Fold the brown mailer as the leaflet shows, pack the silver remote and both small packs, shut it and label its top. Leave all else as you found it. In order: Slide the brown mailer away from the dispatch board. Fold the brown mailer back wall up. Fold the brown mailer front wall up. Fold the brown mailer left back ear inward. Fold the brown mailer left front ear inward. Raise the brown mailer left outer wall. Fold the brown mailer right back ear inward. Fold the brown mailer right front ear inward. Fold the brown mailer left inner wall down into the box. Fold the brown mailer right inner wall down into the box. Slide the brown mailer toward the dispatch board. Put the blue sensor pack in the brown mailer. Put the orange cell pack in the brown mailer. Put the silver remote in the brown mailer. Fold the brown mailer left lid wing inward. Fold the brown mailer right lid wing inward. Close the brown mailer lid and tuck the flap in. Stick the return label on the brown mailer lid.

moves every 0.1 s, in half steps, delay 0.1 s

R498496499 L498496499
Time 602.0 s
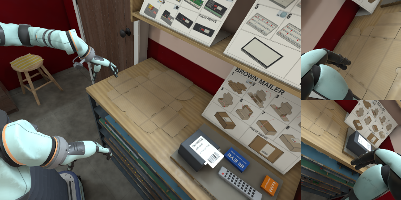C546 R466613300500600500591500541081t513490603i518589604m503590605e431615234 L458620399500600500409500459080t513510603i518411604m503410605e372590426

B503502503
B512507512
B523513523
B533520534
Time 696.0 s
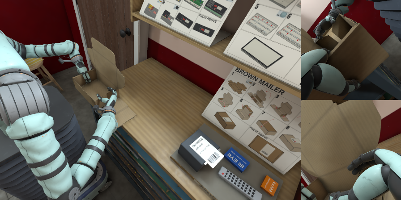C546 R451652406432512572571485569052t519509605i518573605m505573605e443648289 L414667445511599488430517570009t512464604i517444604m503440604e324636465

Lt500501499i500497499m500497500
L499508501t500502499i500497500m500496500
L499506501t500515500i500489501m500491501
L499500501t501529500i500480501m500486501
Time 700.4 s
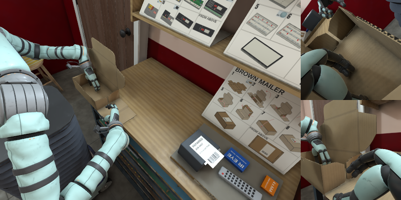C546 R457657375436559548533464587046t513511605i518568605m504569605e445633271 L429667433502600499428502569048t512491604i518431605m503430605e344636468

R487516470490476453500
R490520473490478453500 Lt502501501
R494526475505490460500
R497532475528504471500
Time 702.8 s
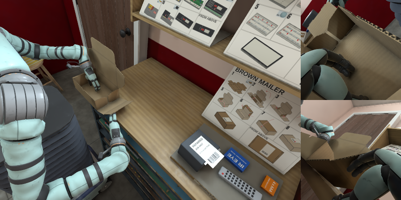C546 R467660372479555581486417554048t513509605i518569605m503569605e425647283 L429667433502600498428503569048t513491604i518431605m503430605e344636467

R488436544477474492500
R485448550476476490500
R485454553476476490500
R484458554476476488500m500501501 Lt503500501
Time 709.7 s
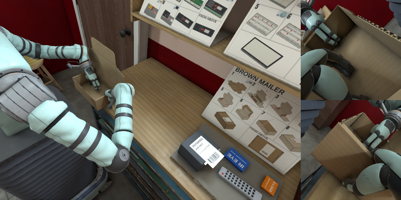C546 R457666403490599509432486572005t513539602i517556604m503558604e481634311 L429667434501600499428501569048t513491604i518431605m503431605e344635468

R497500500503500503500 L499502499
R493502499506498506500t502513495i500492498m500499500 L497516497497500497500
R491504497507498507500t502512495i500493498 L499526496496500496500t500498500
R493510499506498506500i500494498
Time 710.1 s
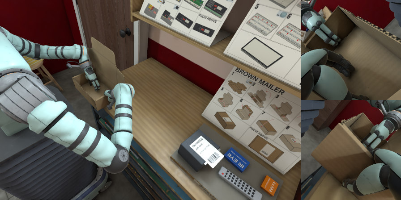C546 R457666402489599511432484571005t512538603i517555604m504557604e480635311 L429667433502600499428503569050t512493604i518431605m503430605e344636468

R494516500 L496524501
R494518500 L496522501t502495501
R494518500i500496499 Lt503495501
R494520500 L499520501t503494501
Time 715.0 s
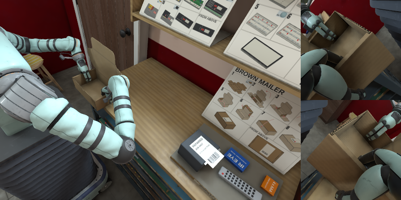C546 R455663403499600501431499572029t513518604i518560605m504560605e485630317 L416663446502600498431503572026t513480605i518441605m503441605e329629472

Rt500503500i500496500m500496500 L499496499501500501500t499495500i500505500m500505500
Rt500503500i500496500m500496500 L500496497t499495500i500505500m500505500
Rt500503500i500496500m500496500 L500496497t500494500i500505500m500505500
Rt500503500i500496500m500496500 Lt500494500i500505500m500505500
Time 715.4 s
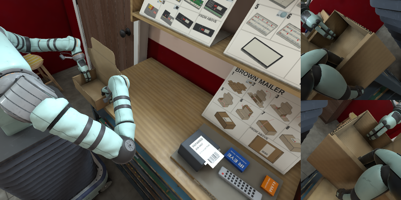C546 R455663403499600501431499572022t513521604i518556605m504556605e485630317 L416663445501600499431502572014t513474605i518447605m503447605e330629472

Rt500504500i500496500m500496500 L499496499501502501500t500494500i500505500m500505500
Ri500496500m500496500 Lt500499500i500506500m500501500
Rt500504500i500496500m500496500 L500496497501500501500t500494498i500503499m500502499
R513496510t500504500i500497500m500501500 L514496508t501487495i499506497m500503498
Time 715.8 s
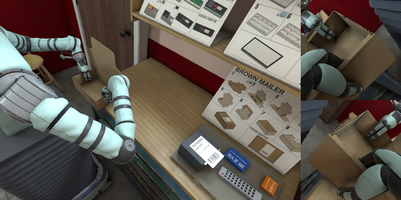C546 R455663403499600501431499572013t513525604i518551605m504551605e485630317 L416662445500600499432500573007t513471606i518451606m503451606e331628473

R536496524t500504500i500501500m500501500 L536498524t502481492i499509495m500506497
R550498535t500504500 L548498533500498500500t502483493i499511495
R554498539500498500500t500504500 L553496538m501507497
R554498539t500503499i500496499m500498499 L553496535
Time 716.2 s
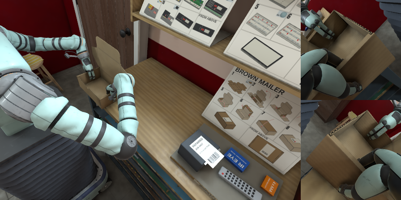C546 R464663409499600501430499572010t513529604i518551605m504551605e488628324 L424662451499600499431500572004t513468604i518451605m503451605e340627475

R553496538t500509497i499491498m500496499e503496540 L551496533501498499500t502483494
R536496526501500499500t501514494i499488496m500495498 L536496524
R514496511 L514496508
Rt501515494m500496498
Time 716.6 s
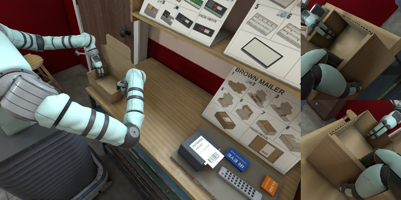C546 R473663416499600501430499571006t513530604i517548605m504549605e488627329 L433662458499600499430500572004t513469605i518452605m504451605e347626475

Ri500491497m500496499
hold
B500497500
B500489500
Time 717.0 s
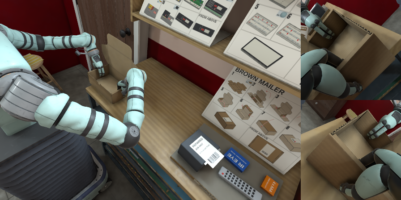C546 R474663416499600501430499571005t513531604i518547605m503548605e489627329 L433662458500600500430500572004t513469605i518452605m504452605e348626475

B500479500
L506496491 B500469501
B500459501
B500450500
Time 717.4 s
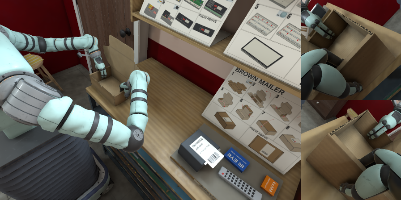C546 R479663411500600501430499571005t513530604i518547605m503548605e495627323 L439662452500600499430500572004t513469605i518452605m504452605e353626469

B500444500
B500439501
B501436501
B501435500
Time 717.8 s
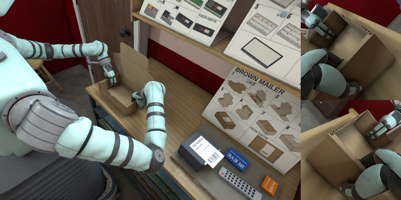C546 R496663393499600501430499571005t513530604i518547605m503548605e512627306 L456662435500600500430500572004t513469605i518452605m504452605e370626452

B500434500
B500436501
B500441501
B500447500
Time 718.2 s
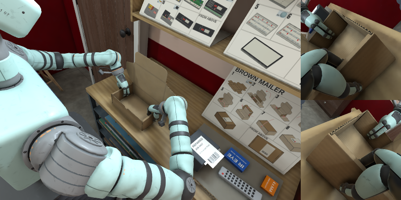C546 R517663373499600501429499571005t513530604i518547605m503548605e532627286 L477662414500600500430500571004t513469605i518452605m504452605e390626431

B500453500
B500461501
Rt502514495 B500471500
B500482500
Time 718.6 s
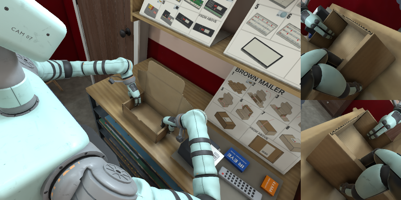C546 R532663358499600501429499571005t513530604i518547605m503548605e547627272 L492662399500600500430500571004t513469605i518452605m504452605e405626416

B500492500
hold
hold
hold
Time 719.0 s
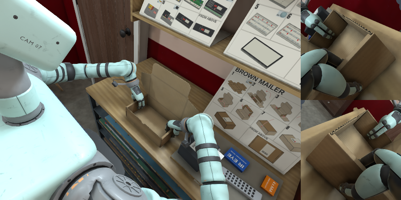C546 R535663355499600501429499571005t513530604i518547605m503548605e551627268 L495662396500600500430500571004t513469605i518452605m504452605e408626413

hold
Rt501512496i499493497 Lt502486495i500508498m500505498
Rt500505499i500497499m500499500 Lt501494498i500503499m500502499
Rt500499500i500501500m500501500 Lt500501500i500499500m500499500
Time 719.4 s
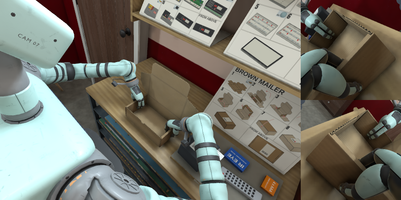C546 R535663355499600501429499571005t513530604i518547605m503548605e550627268 L495662396500600500430500571005t513469605i518452605m504451605e408626413

Rt500499500 Lt500501500m500499500
Rt500498500i500502500m500502500 L497498500t500502500i500498500m500498500
Rt500498500i500503500m500503500 Lt500502500i500498500m500498500
Rt500495500i500506500m500506500 Lt500506500i500495500m500495500
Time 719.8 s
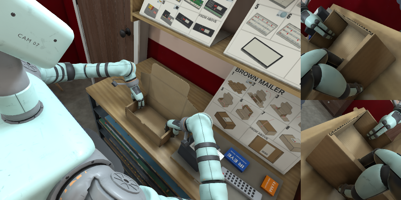C546 R535663355499600501429499571010t513527604i518549605m503550605e550627268 L495662396500600500430500571009t513471605i518450605m504450605e408626413

Rt500490500i500511500m500511500 Lt500511500i500490500m500490500
Rt500485500i500516500m500515500 Lt500515500i500485500m500486500
Rt500482500i500518500m500516500 Li500488500
Rt500481500i500519500m500518500 Lt500507499i500494500
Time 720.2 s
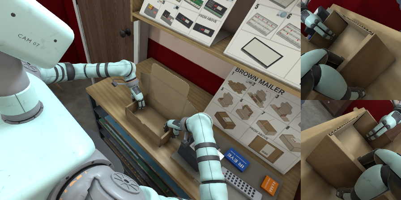C546 R535663355499600501429499571028t513519605i518559605m503559605e550627268 L495662396500600500430500571027t513480605i518441605m504441606e408626413

Rt500481500i500519500m500519500
Rt500484499i500516499m500518500
Rt500489499i500510499
Rt500494499i500505499
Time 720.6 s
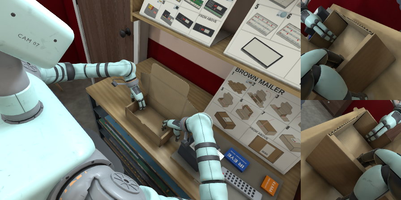C546 R535663355499600501429499571072t513497605i518582605m503581605e550627268 L495662396500600500430500571040t513487604i518435605m504434606e408626413

Ri500502500
hold
hold
hold
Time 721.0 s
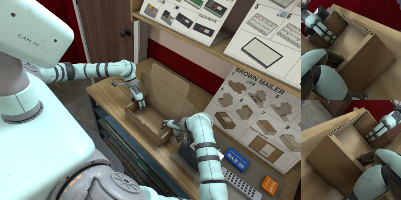C546 R535663355499600501429499571081t513491604i518587605m503587605e550627268 L495662396500600500430500571040t513487604i518435605m504434606e408626413

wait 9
R499494499 L499492499
R499464499 L499464499
R499432499 L496432499
R503416494 L493414501
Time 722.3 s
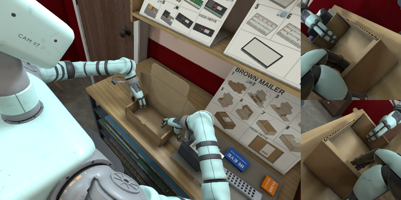C546 R535658355500600501429499571081t513491604i518587605m503587605e552625268 L495657396500600500430500571040t513487604i518435605m504434606e408625414

R507414487500502500500 L492410506
R518432473500520500500 L485426516490492496500
R531456457499540501500 L478450526480482492500
R539472443499552501500e501480422 L471466533476478490500
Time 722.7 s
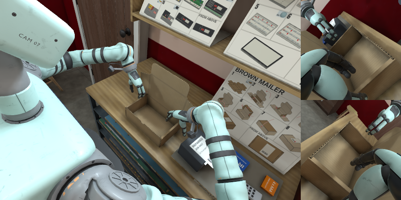C546 R539641350500600501441499581081t513491604i518587605m503587605e558614261 L492639399503600493425507566040t513487604i518435605m504434606e404615420

R545480437500554500500 L466472537474478489500
R546486436500554500500 L466474540473478487500
R549488439499554501500 L468476541473478487500e452514486
R552490445499556501500 L468476538474478489500e456514485
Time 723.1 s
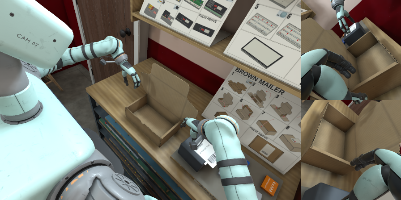C546 R549638338500600501475499597081t513491604i518587605m503587605e557610246 L486634406514596477418524552040t513487604i518435605m504434606e394615419

R556492452499556499500 L468476538474478489500
R563496459499554499500 L471478536476480490500
R572500464500554500500e490486470 L475482528480484492500
R589508473500554500500e494500489 L486488517489490494500
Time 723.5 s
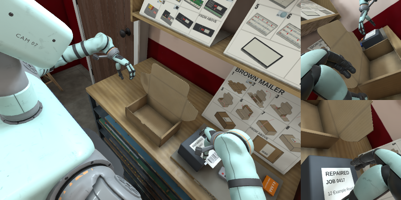C546 R562637328500600501517499599081t513491604i518587605m503587605e554602233 L480629414526589463414539533040t513487604i518435605m504434606e384617415

R605516482499554499500e501508507
R615522495499554499500e509518528 L499498499
R616526505499552499500e513528547
R616528511499550499500 L499498499
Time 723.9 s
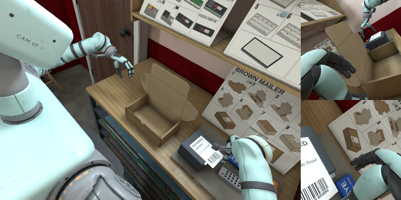C546 R589642325499600500559501581081t513491604i518587605m503587605e554605236 L479628416529588461414541529040t513487604i518435605m504434606e382618414

R609528512500548497500
R567516509500530497500
R521504504499510496500
hold
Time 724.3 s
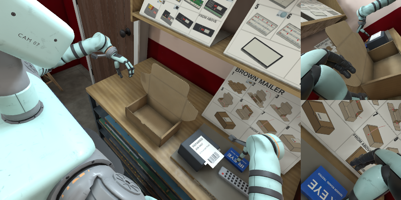C546 R605647327499600500576501565081t513491604i518587605m503587605e556609244 L479629416528588461414541529040t513487604i518435605m504434606e382618414

hold
hold
R499498499500500500500
R497510500
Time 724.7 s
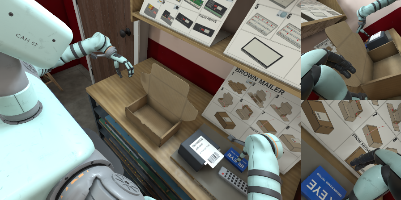C546 R605647327500600500576500565081t513491604i518587605m503587605e556609245 L478628415529588461414541529040t513487604i518435605m504434606e382618414

R494536500500502500500
R492554500
R493552499
R494542500
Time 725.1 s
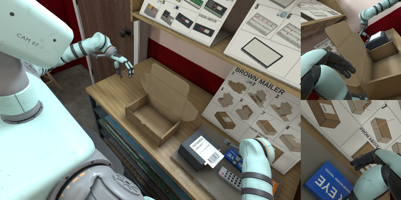C546 R604657327500600500577500564081t513491604i518587605m503587605e554614245 L479628416528588461414541529040t513487604i518435605m504434606e382618414

R497530500
R497520497
R497508497
hold
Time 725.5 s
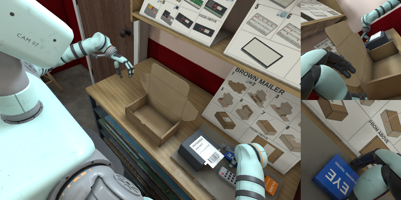C546 R604662327500600500577500564081t513491604i518587605m503587605e553617245 L479628416528588461414541529040t513487604i518435605m504434606e382618414

hold
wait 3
R500494500
hold
hold
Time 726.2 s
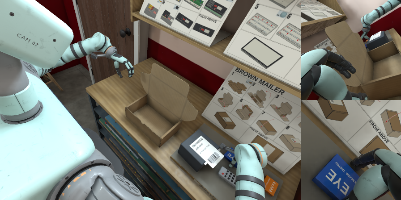C546 R604662328500600500577500564081t513491604i518587605m503587605e553617246 L479628416528588461414541529040t513487604i518435605m504434606e382618414

hold
Rt500508501i500494501m500494501
Rt500514501i500488501m500489501
Rt500514500i500487500m500488500
Rt500510500i500490500m500489500
Rt500502500i500500499m500499500
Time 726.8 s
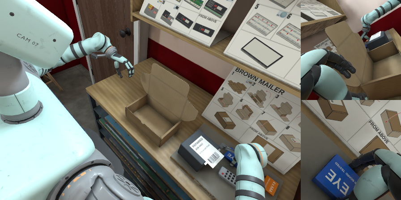C546 R604662328500600500577500564059t513504605i518575606m503577606e553616246 L479628416528588461414541529040t513487604i518435605m504434606e382618414

Rt500509500i500496500m500498499
Rt501517499i499492500m500497499
Rt501519498i499488500m500494499
Rt501520498i499486500m500492500
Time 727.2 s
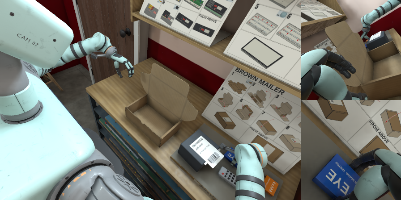C546 R604662328500600500577500564056t513506605i518575605m503575605e553616246 L479628416528588461414541529040t513487604i518435605m504434606e382618414

Ri500485499m500491499
hold
hold
R499456499
